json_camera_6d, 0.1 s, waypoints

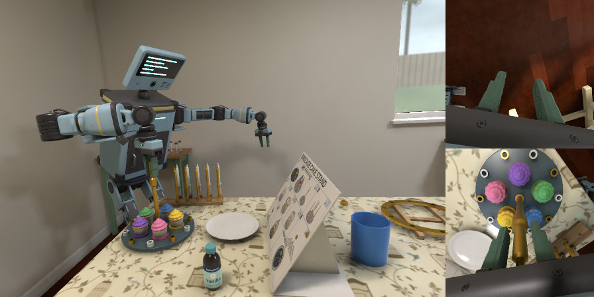R -259 88 863, 6 98 20, -77 -8 64, 30. L 303 -23 1689, 18 96 21, 77 -1 -64, 40. Base. Camera 470, -6 -98 -19
{"right": {"position": [-0.259, 0.088, 0.863], "rotation": [-0.640, 0.192, -0.744, -0.765, -0.078, 0.639], "gripper": 0.030}, "left": {"position": [0.303, -0.023, 1.689], "rotation": [0.609, -0.274, 0.744, 0.772, -0.009, -0.635], "gripper": 0.040}, "base": [0.000, 0.000, 0.000]}

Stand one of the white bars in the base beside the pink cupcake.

{"right": {"position": [-0.259, 0.054, 0.855], "rotation": [-0.645, 0.193, -0.740, -0.762, -0.083, 0.642], "gripper": 0.030}, "left": {"position": [0.302, -0.024, 1.689], "rotation": [0.609, -0.274, 0.744, 0.772, -0.009, -0.635], "gripper": 0.040}, "base": [-0.001, 0.000, 0.000]}
